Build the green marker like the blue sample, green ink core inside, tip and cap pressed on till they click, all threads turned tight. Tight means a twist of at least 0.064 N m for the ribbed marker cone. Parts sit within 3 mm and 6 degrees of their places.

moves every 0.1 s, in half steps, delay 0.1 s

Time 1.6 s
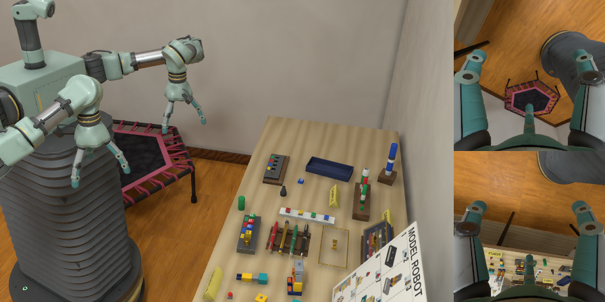C532 R414682519500600500555500583142t500418647i571541647m429541647e363647477 L467689603500600500445500417142t500582647i571459647m429459647e475650669

L496496500 B560546439
B560545440
B558544441
B556542443
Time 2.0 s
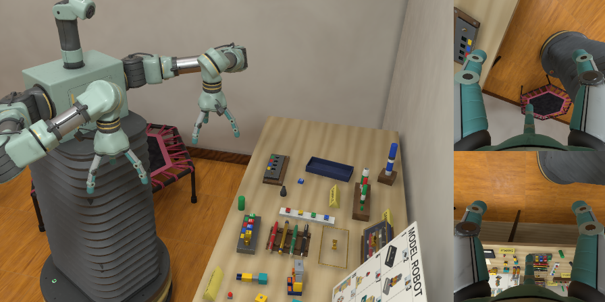C532 R427682511500600500567500574142t500418647i571541647m429541647e369647477 L492689586500600500433500426142t500582647i571459647m429459647e505650653

B553540446
B550538450
B545536453
B541533458
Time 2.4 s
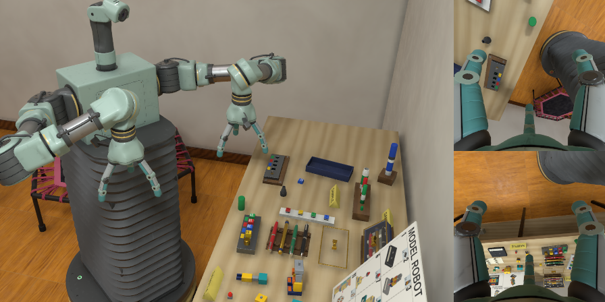C532 R438682501500600500578500563142t500418647i571541647m429541647e375647477 L514689565500600500422500437142t500582647i571459647m429459647e538649629

B536529462
B531525468
B526520473
B520516479
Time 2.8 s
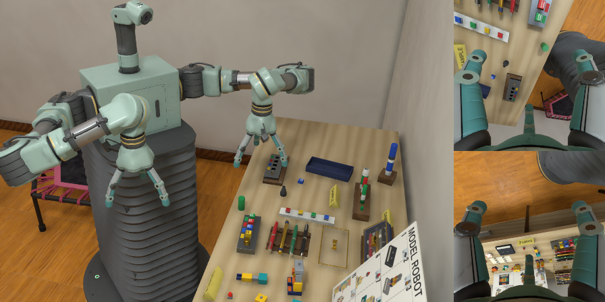C532 R445682494500600500584500554142t500418647i571541647m429541647e380647476 L527689549500600500416500446142t500582647i571459647m429459647e558649609

B514511485
B508507492
hold
hold
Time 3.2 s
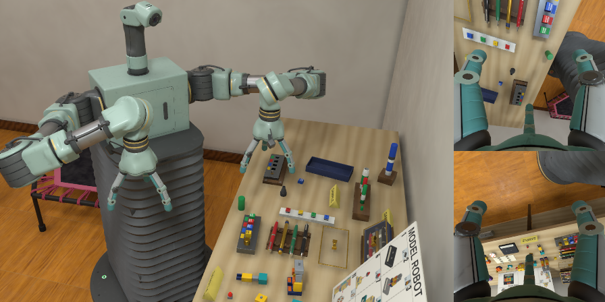C532 R447682490500600500586500551142t500418647i571541647m429541647e382647475 L531689543500600500414500449142t500582647i571459647m429459647e566649600

hold
hold
hold
hold
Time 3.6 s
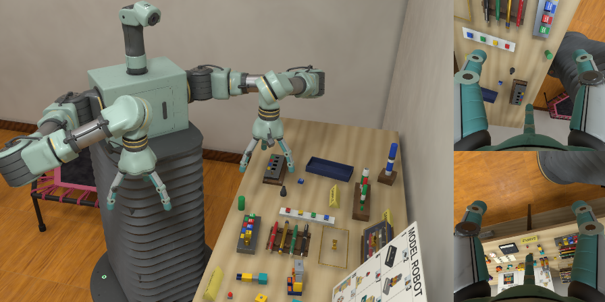C532 R447682491500600500586500551142t500418647i571541647m429541647e382647475 L530689543500600500414500449142t500582647i571459647m429459647e566650600

hold
hold
L512498503500496500500t500497500i498501500m502501500
L532500503500490500500t500489500i490506500m510506500
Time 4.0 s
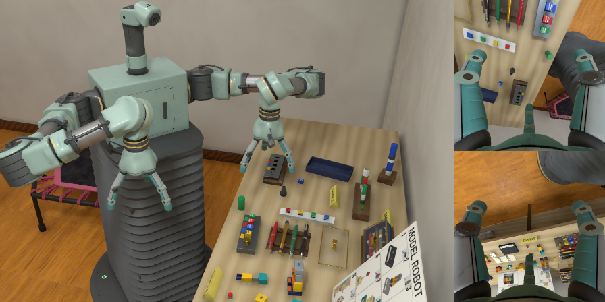C532 R447682491500600500586500551142t500418647i571541647m429541647e382647475 L530689543500600500414500449142t500582647i571459647m429459647e566650600

L561502505500482500500t500488500i490506500m510506500
L585502506500476500500t500490500i491505500m510505500
L608502507500468500500t500493500i491505500m509505500
L625504508498464499500t500495500i490506500m510506500
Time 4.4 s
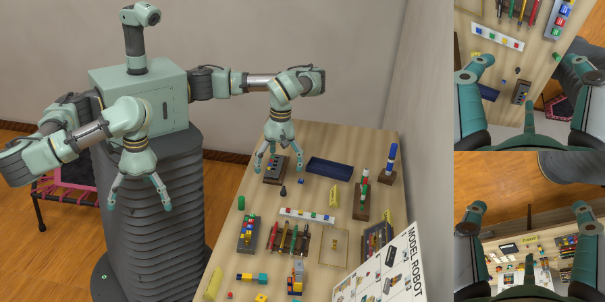C532 R447682491500600500586500551142t500418647i571541647m429541647e382647475 L542689543499600500421500439118t500567647i558466647m442466647e568650606

L634504508499460497500t500495500i491505500m509506500
L638504509501460498500t500494500i491505500m509506500
L638504507501460498500t500493500i490506500m510506500
L638504507500460500500t500492500i490506500m510505500
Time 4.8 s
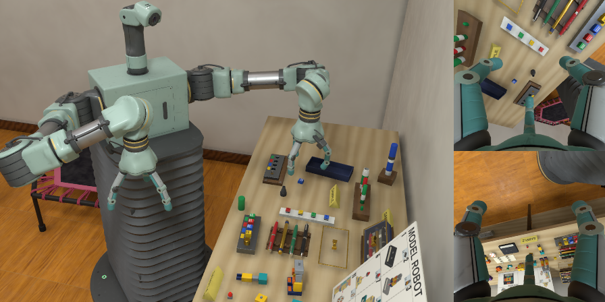C532 R447682491500600500586500551142t500418647i571541647m429541647e382647475 L561690544499600500434500425098t500561647i548472647m452473647e568649611

L638504507499460497500t500492500i490506500m510506500
L638504509499460497500t500491500i490506500m510506500
L638506509499460497500t500492500i490506500m510506500
L633508510499462497500t500491500i489506500m511506500
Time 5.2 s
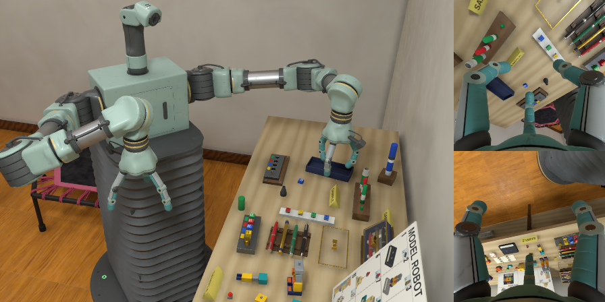C532 R447682491500600500586500551142t500418647i571541647m429541647e382647475 L584692545499600500452499412073t500551647i536479647m464480647e569649613

L621516508501464498500t500488500i489506500m511506500
L603528508501470498500t500488500i489506500m511506500
L578546505501476498500t500487500i489506500m511506500
L553558503499484497500t500487499i495503499m505503499
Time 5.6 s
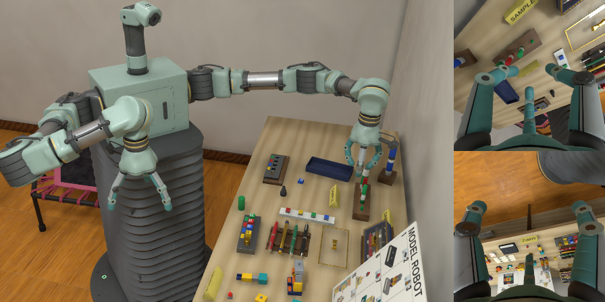C532 R447682491500600500586500551142t500418647i571541647m429541647e382647475 L605696546499600500471500404041t500535647i522487647m478488647e568649605

L530560502499490497500t500487499i495503499m504502499
L513552501t500497499i496503498m504503498
L504534502t500492496i485509493m515509493
Lt500496500i500500501m501500500
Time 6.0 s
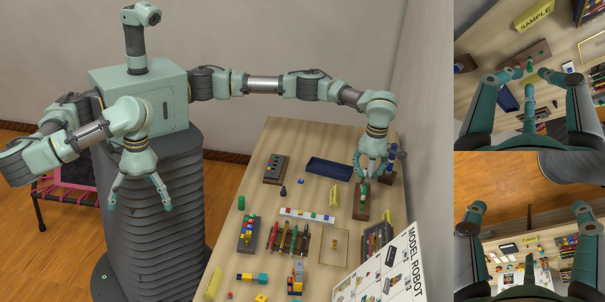C532 R447682491500600500586500551142t500418647i571541647m429541647e382647475 L609705547500600500475500403022t500524645i514492645m486492645e568654604

Lt500498501i503498502m497498502
Lt500500502
Lt500498499i497502498m502501499
Lt500490495i486508492m514508492
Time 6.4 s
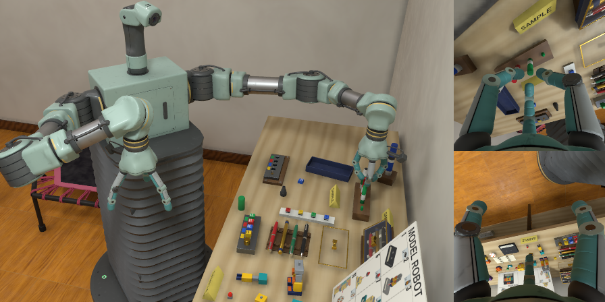C532 R447682491500600500586500551142t500418647i571541647m429541647e382647475 L610706547500600500475500403022t500521646i516491646m484491646e568655604

Lt500499500i498501499m502501499
L496496500t500496499i496502498m505503498
L493494501t500504503i509494505m491495505
L493492501
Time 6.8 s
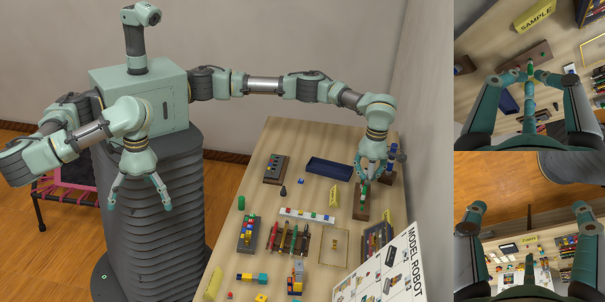C532 R447682491500600500586500551142t500418647i571541647m429541647e382647475 L609706546500600500475500403009t500516644i510494643m491495643e568655604

Li507496503
hold
hold
L495510502e501516494
L495524502
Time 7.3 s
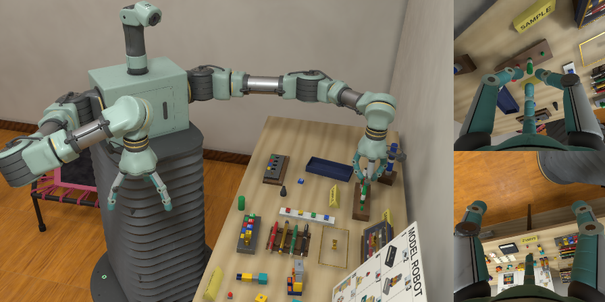C532 R447682491500600500586500551142t500418647i571541647m429541647e382647475 L609706547500600500475500403023t500520646i517490646m483490647e568655604

L495536502
L496538500
L496526500
L496512500
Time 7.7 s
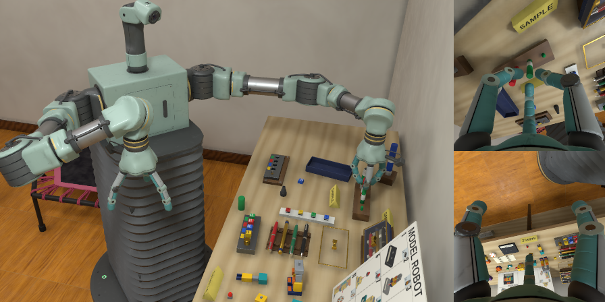C532 R447682491500600500586500551142t500418647i571541647m429541647e382646475 L609711547500600500475500403023t500520646i517490646m483490647e568659605

hold
hold
hold
Lt500496500i496502500m504503500
hold
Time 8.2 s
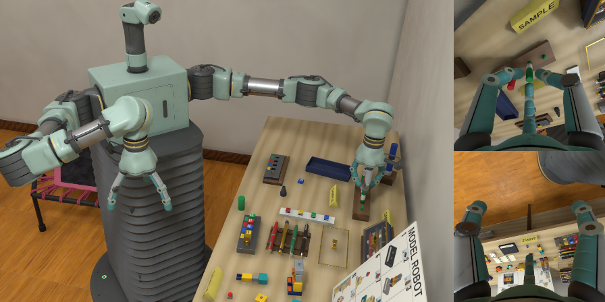C532 R447682491500600500586500551142t500418647i571541647m429541647e382646475 L609712547500600500475500403023t500520646i517490646m483490647e568659605

Lt500496500i496502500m505503500
Lt500496500i496503500m505503500
Lt500496500i496503500m505502500
Lt500496500i496503500m505503500
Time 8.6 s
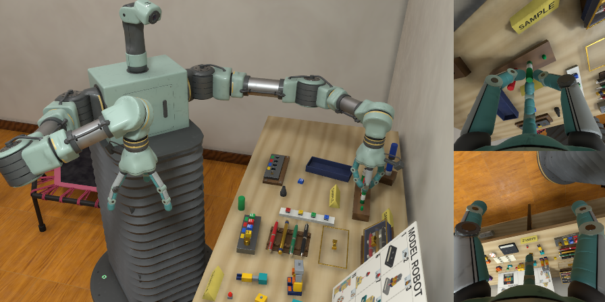C532 R447682491500600500586500551142t500418647i571541647m429541647e382646475 L609712547500600500475500403012t500514646i512493647m489494647e568659605

Lt500499499i498501498m503501498
Lt500496497i494504496m507504495
Lt500494497i491505495m509505494
Lt500494497
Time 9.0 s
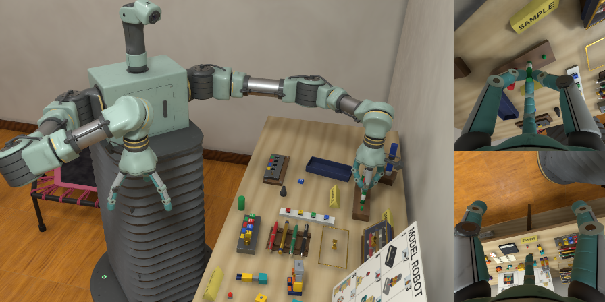C532 R447682491500600500586500551142t500418647i571541647m429541647e382646475 L609712547500600500475500403009t500514646i512493646m490495647e568659605

L496486500i492504496m507504496
L496468500
L497442501503500499500
L497416501m508504496
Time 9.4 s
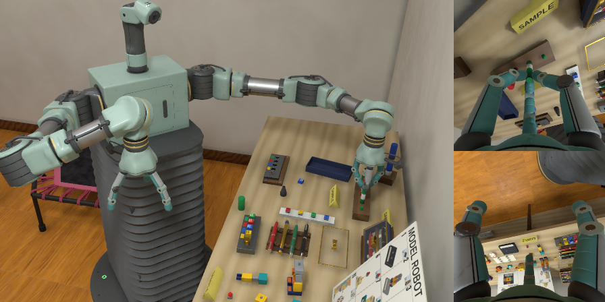C532 R447682491500600500586500551142t500418647i571541647m429541647e382646475 L609710546500600500475500403008t500513646i511494646m490495646e568657604

L497396503
L497384503500500500500
L500388515500508500500
R497498501 L504400537500518500500
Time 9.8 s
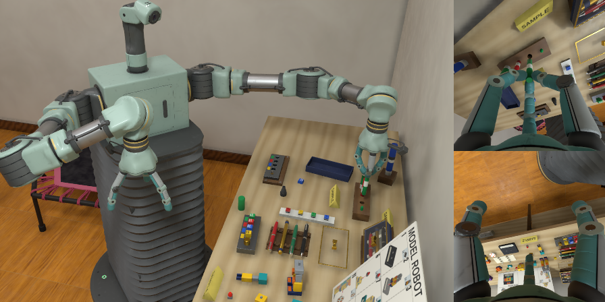C532 R447682491500600500586500551142t500418647i571541647m429541647e382646475 L609697547500600501475501403008t500513646i511494646m490495646e567650603

L510420563500530500500
L516442583500538500500
L519466591500542500500
L518490589500542500500
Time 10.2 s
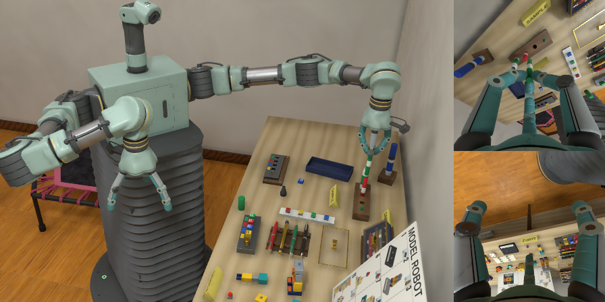C532 R447682491500600500586500551142t500418647i571541647m429541647e382646475 L611683554500600500463501407008t500513646i511494646m490495646e567641608

L513510571502534501500
L506526546502522501500
L501528522
L498520510500504500500
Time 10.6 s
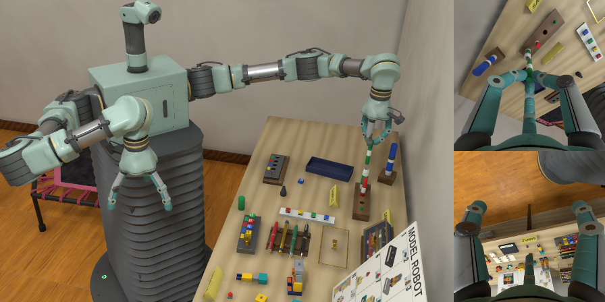C532 R447682491500600500586500551142t500418647i571541647m429541647e382646475 L614684566500600501445501416008t500513646i511494646m490495646e568641617

hold
hold
hold
L500502500
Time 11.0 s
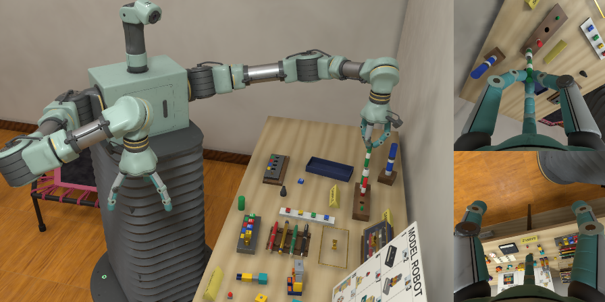C532 R447682491500600500586500551142t500418647i571541647m429541647e382646475 L614687567500600501444501417008t500513646i511494646m490495646e568643619

L503510499498500499500
L503516499
L500518500
L497522501
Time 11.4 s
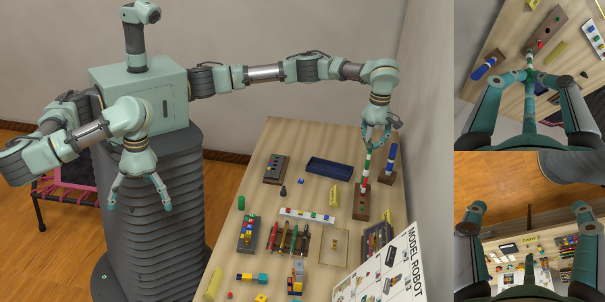C532 R447682491500600500586500551142t500418647i571541647m429541647e382646475 L614689567500600500444500417008t500513646i511494646m490495646e568645619

L497528501
L497542501
L497552501
L497562501
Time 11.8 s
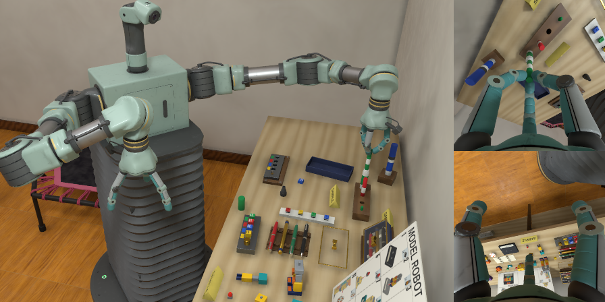C532 R447682491500600500586500551142t500418647i571541647m429541647e382646475 L615694567500600500444500417008t500513646i511494646m490495646e569648620

L496564500
L497558501
L497548501
L497530501
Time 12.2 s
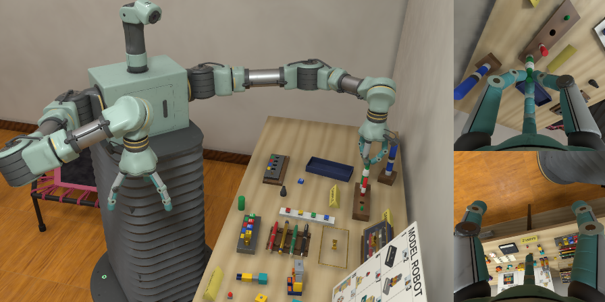C532 R447682491500600500586500551142t500418647i571541647m429541647e382646475 L615705567500600500444500417008t500513646i511494646m490495646e569653621

hold
hold
hold
Li492505495m507505496
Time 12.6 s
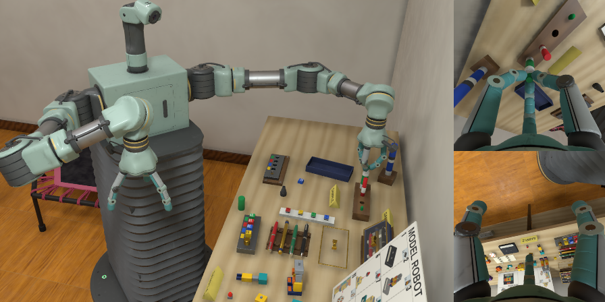C532 R447682491500600500586500551142t500418647i571541647m429541647e382646475 L615708567500600500444500417008t500513646i511494646m490495646e569654622

hold
Lt500497499i496503498m504502498
L496494500t500499500i500500501m500499500
L496482500t500501500i502499500m499499500
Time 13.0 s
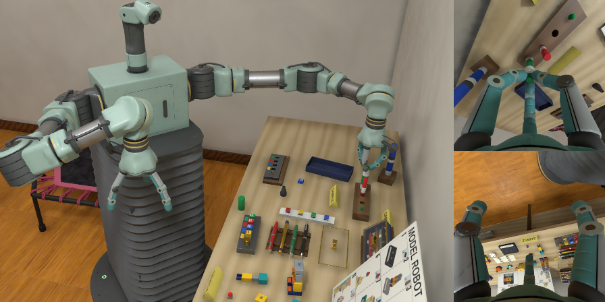C532 R447682491500600500586500551142t500418647i571541647m429541647e382646475 L615708567500600500444500417009t500513646i511494646m490495646e569654622

L493464501t500503500i502498500m498498500
L480444500500494500500t500504499i503498499m497498499
L457430499500484500500t500508500i506496500m492495500
L429436498500472500500t500506500
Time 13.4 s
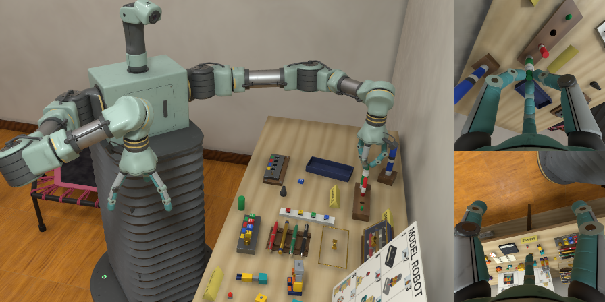C532 R447682491500600500586500551142t500418647i571541647m429541647e382646475 L614704567500600500444500417014t500516646i514492646m488493646e569652622

L403462497500462500500
L388490497500454500500i502499500
L379510498500450500500
L375518496500448500500
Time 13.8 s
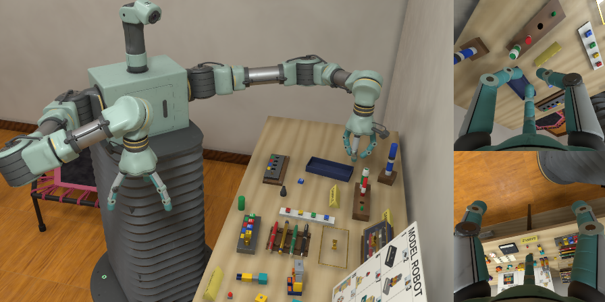C532 R447682491500600500586500551142t500418647i571541647m429541647e382646475 L601697566501600500460500408028t500522646i519489646m481489647e569651628

L375522496499448502500
L373522495499448502500
L375522496499448502500
L375522496499448502500
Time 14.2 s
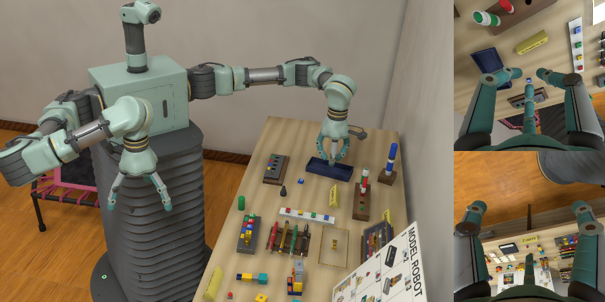C532 R447682491500600500586500551142t500418647i571541647m429541647e382646475 L580701565501600500491500400028t500522646i519489646m481489647e568655634

L375524496499448502500
L380528496499450502500
L389538495500454500500
L406550496500462500500
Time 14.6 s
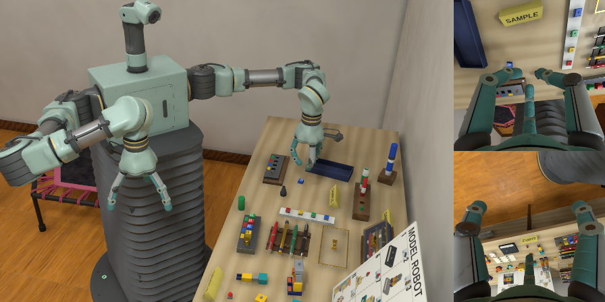C532 R447682491500600500586500551142t500418647i571541647m429541647e382646475 L563705565501600500515499401028t500522646i519489646m481489647e569658634

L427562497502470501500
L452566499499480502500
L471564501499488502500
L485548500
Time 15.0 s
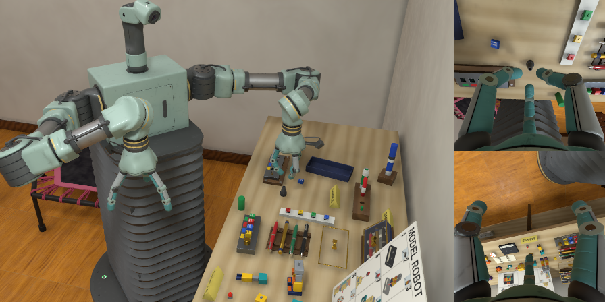C532 R447682491500600500586500551142t500418647i571541647m429541647e382646475 L549715564501600500534500406028t500522646i519489646m481489647e569664631

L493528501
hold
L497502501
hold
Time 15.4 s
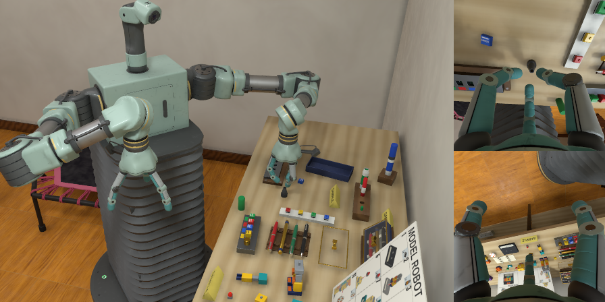C532 R447682491500600500586500551142t500418647i571541647m429541647e382646475 L548720564500600500535500406028t500522646i519489646m481489647e569666631

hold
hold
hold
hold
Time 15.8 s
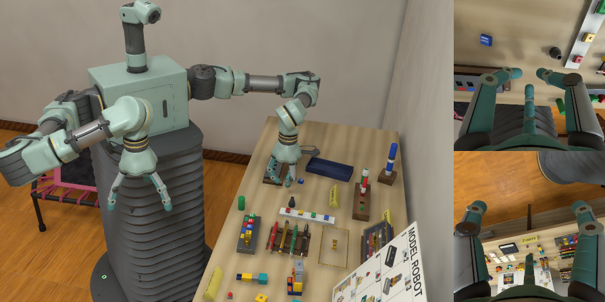C532 R447682491500600500586500551142t500418647i571541647m429541647e382646475 L548721564500600500535500406028t500522646i519489646m481489647e569666631

L501494494500494500500
L505490485500486500500
L508484471500476500500
L514480458500468500500
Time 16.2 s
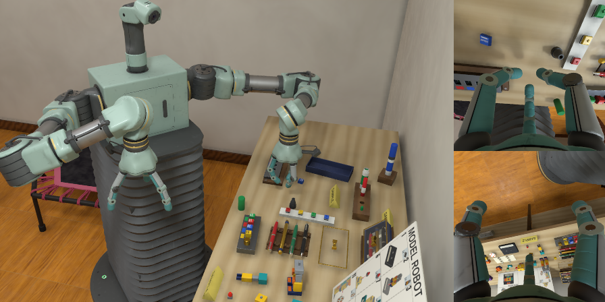C532 R447682491500600500586500551142t500418647i571541647m429541647e382646475 L549720562500600500541500409028t500522646i519489646m481489647e569666630

L517476446500458500500
L520476439500452500500
L519484441501452498500
L517496446501458498500
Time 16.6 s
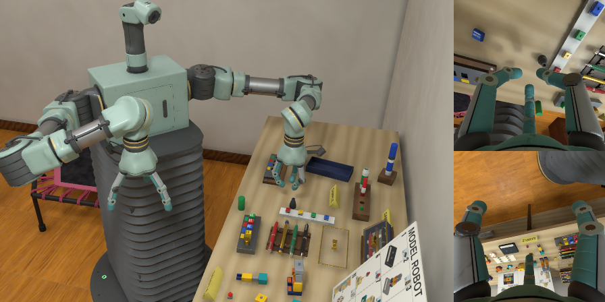C532 R447682491500600500586500551142t500418647i571541647m429541647e382646475 L552717553500600500561500421028t500522646i519489646m481489647e569666621

L511512464501470498500
L505522478500482500500
L501520492
hold
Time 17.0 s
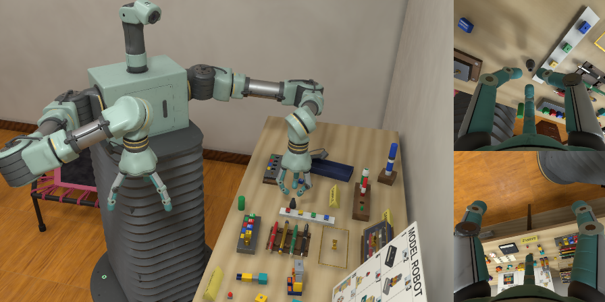C532 R447682491500600500586500551142t500418647i571541647m429541647e382646475 L554719548500600501571501430028t500522646i519489646m481489647e569668616

hold
hold
hold
L497510501
L499524502
